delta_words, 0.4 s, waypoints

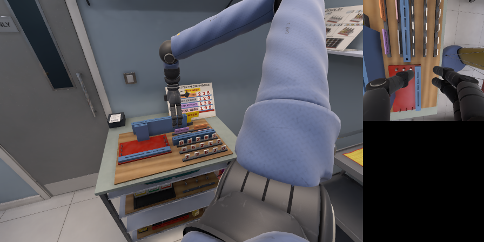R -36 430 644, 4 99 -14, 25 -14 -96, 43, tips 0 -34 177, 15 32 178, -15 32 178. Base. Head -51 33. Camera 1516, 0 55 83, 100 0 0

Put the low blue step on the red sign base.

R left 4 down 36 away 19 tipnear 4 ccw 33 tipright 2 open 1t500500501i500500500m500500500 B500500500
